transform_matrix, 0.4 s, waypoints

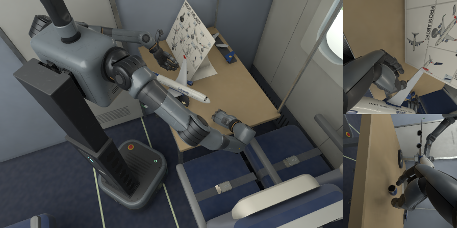R 351 -487 884, 70 25 -67, -15 97 19, 22, tips 17 20 124, 26 73 125, 6 43 74, -13 40 67. L 483 -137 981, -5 -99 -16, -8 -15 98, 19, tips 17 -29 123, 25 -65 124, 6 -65 125, -13 -40 66. Base. Camera -320 -660 1939, 44 33 -84, 52 -85 -6
right matrix: -0.698 -0.153 0.699 0.351 0.033 0.969 0.246 -0.487 -0.715 0.194 -0.672 0.884; gripper: 0.022; thumb: 0.017 0.020 0.124; index: 0.026 0.073 0.125; middle: 0.006 0.043 0.074; ring: -0.013 0.040 0.067
left matrix: 0.996 -0.079 -0.051 0.483 -0.063 -0.155 -0.986 -0.137 0.070 0.985 -0.159 0.981; gripper: 0.019; thumb: 0.017 -0.029 0.123; index: 0.025 -0.065 0.124; middle: 0.006 -0.065 0.125; ring: -0.013 -0.040 0.066
base: 0.000 0.000 0.000

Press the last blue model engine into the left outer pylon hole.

right matrix: -0.698 -0.163 0.697 0.348 0.017 0.970 0.243 -0.486 -0.716 0.181 -0.674 0.871; gripper: 0.014; thumb: 0.017 0.025 0.124; index: 0.026 0.067 0.125; middle: 0.006 0.043 0.075; ring: -0.013 0.040 0.066
left matrix: 0.996 -0.079 -0.051 0.484 -0.063 -0.155 -0.986 -0.137 0.070 0.985 -0.159 0.981; middle: 0.006 -0.064 0.125; ring: -0.013 -0.040 0.067
